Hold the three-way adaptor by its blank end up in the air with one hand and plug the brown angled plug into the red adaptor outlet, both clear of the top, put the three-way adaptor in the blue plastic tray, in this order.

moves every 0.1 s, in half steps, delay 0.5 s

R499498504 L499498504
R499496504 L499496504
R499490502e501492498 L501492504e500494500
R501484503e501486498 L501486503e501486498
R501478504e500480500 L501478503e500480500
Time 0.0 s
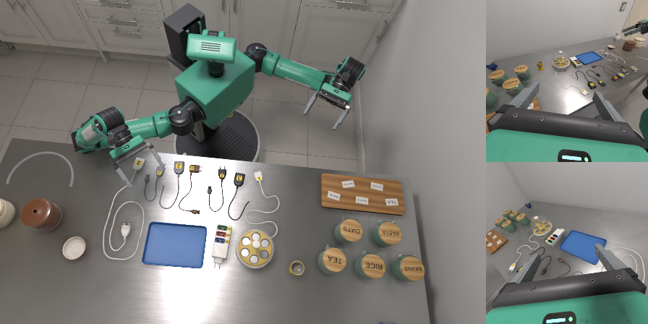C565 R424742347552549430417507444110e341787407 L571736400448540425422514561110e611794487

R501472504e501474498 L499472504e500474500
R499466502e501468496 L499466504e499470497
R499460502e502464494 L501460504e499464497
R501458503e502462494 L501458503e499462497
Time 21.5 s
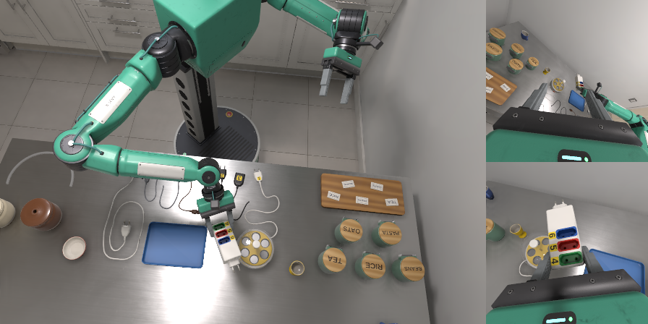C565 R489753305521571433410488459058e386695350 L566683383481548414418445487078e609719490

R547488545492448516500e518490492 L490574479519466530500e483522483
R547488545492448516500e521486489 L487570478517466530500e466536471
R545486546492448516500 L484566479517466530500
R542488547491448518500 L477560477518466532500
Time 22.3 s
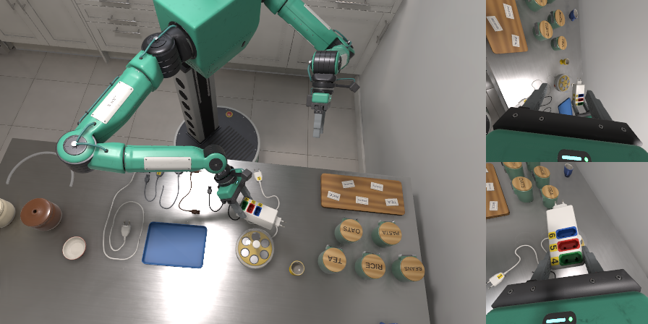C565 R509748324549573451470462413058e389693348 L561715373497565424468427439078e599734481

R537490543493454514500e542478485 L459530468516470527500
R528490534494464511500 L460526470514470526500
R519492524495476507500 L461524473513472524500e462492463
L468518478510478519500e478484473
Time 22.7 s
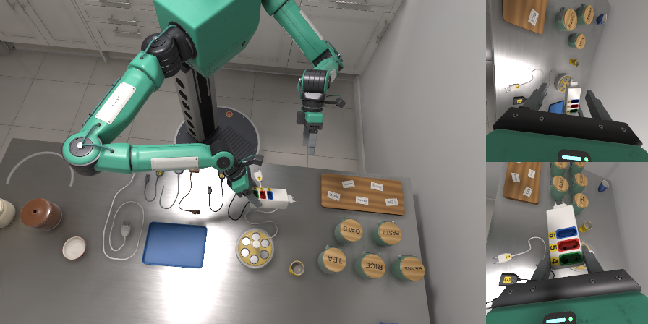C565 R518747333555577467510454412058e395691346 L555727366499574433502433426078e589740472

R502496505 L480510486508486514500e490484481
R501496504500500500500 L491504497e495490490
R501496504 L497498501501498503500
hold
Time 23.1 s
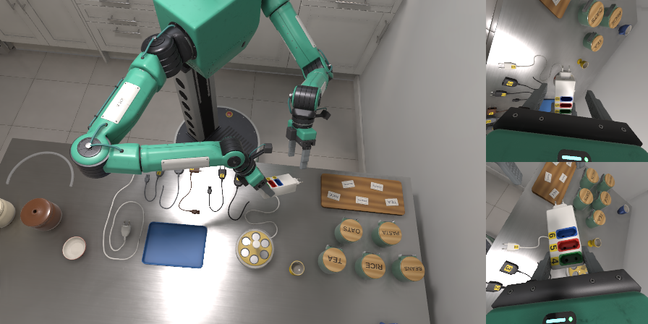C565 R525745340555581479540453422058e402687343 L546734358497581442532446422078e578742462

hold
hold
hold
hold
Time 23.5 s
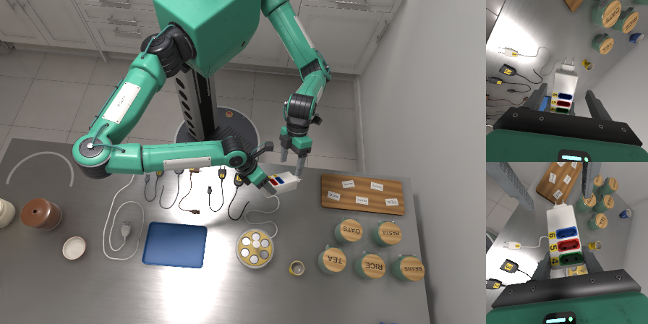C565 R526745341555581481543453423058e404686342 L542736355495584446543453423078e575739458

hold
hold
L500496506
hold
hold
L501498504
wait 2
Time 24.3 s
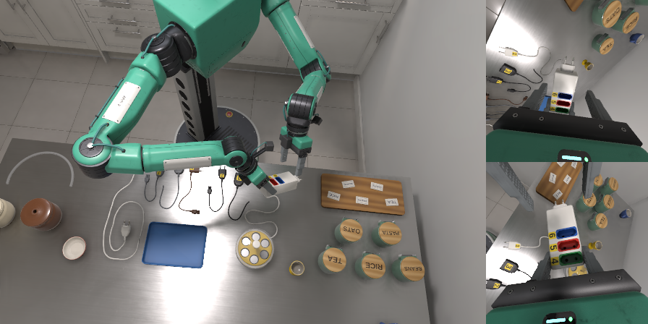C565 R526745341555582481543453423058e404686342 L542736355495584446543453423078e575739458

L497510497
L491528488499500497500
L491542478
L495546473
L497544473
L497540478
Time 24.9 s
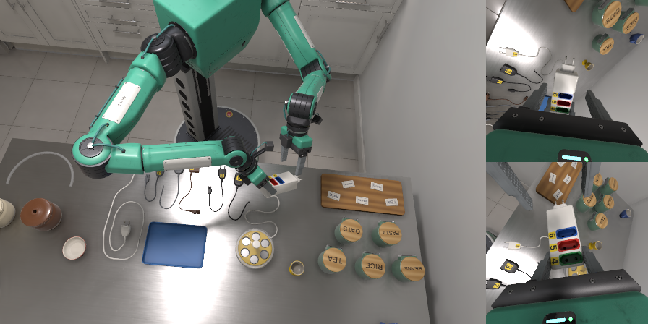C565 R526745341555582481543453423058e404686342 L542736355495584446544453423078e575739458

L498526487
L498512493500500500460
R499494504 L498500499500500500460
R499492504 L499494502498500499460
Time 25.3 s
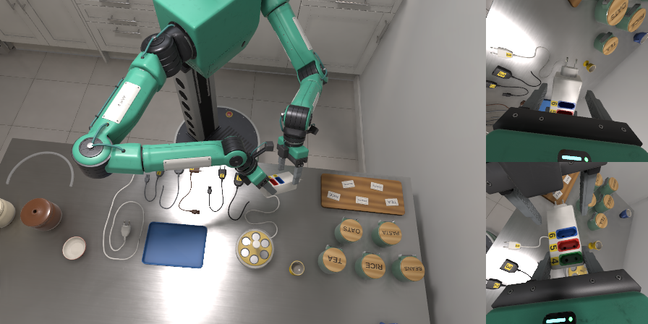C565 R526745341555582481543453423058e404686342 L541746350496584446543453423078e572741457

L501494503498500499490
L501496503500500500490
R501496504 L501498503500500500490
hold
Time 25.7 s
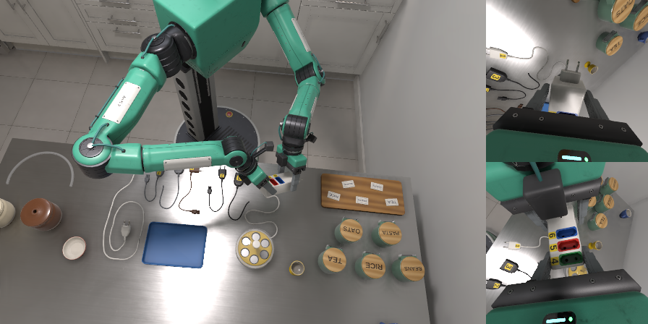C565 R526745341555582481543453423058e404686342 L541751346496584446543453423060e570743457

hold
hold
hold
R499498504500498500516
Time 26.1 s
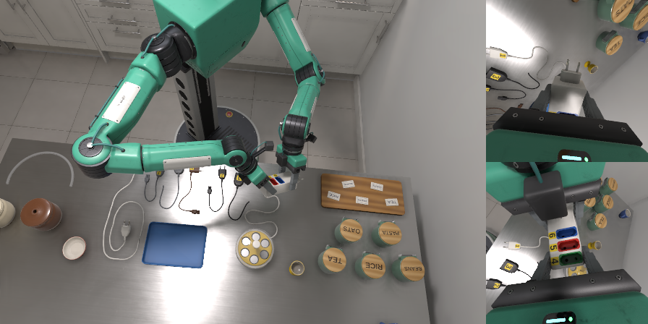C565 R526744341555581480543453423058e404686342 L540750346496584446543453423058e570742457

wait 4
L499496504
hold
hold
R496490505
R486478508
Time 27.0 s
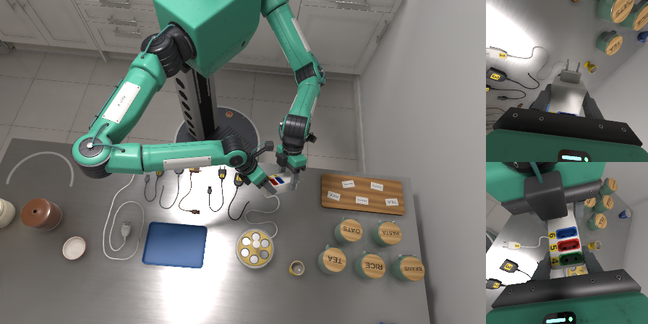C565 R526744341555581480543453423058e404686342 L541751346496584446543453423058e570743457

R474460512
R460444515
R445446512500500500475
R423464500502502501500
